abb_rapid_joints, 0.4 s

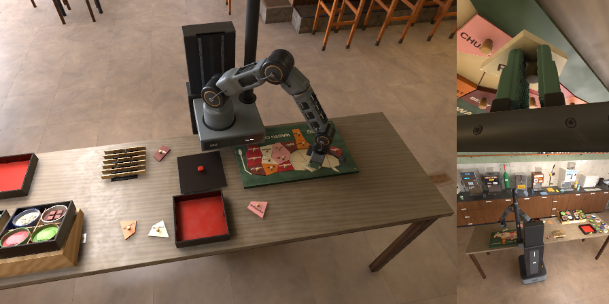R joints -53 45 98 -1 37 -4, 347 380 79, 0 0 -100, 85 -53 1, 13. Torso joints 564. Base. Camera 1076 -150 1148, -63 12 -77, 19 98 0
MoveAbsJ [-53.0,45.0,98.2,-0.5,36.9,-4.4], vmax, fine, tool0;
g_MoveTo 12.5;
Set_torso [564.4];
Set_base [0.0,0.0,0.0];

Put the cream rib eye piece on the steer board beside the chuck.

MoveAbsJ [-54.4,41.0,109.9,0.4,29.3,20.9], vmax, fine, tool0;
g_MoveTo 0.3;
